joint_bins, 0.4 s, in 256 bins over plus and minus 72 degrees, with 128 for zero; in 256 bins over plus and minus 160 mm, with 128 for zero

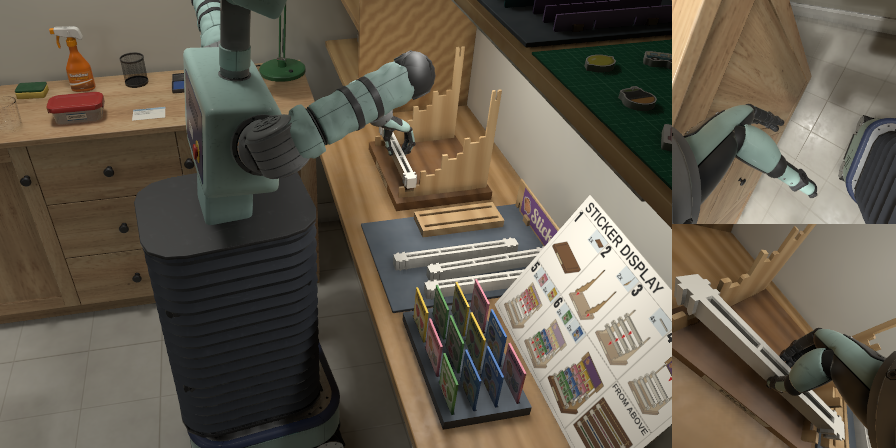R joints 116 22 -105 106 91 -86 148, 441 49 941, -1 -1 -100, 99 -13 -1, 18, tips 13 24 105, 17 55 106, 3 55 106. L joints 27 107 -110 130 6 -28 165, 68 431 751, -24 -52 -82, -34 -74 57, 81, tips 13 10 103, 18 -89 104, 3 -90 105. Torso joints 250. Base. Camera -162 -1284 1844, 24 75 -62, 95 -32 -1

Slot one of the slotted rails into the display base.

125 126 126 126 124 129 130 9 128 128 128 128 128 128 128 128 128 128 128 128 128 128 128 128 255 128 128 128 128 128 128 128 128 128 128 128 128 128
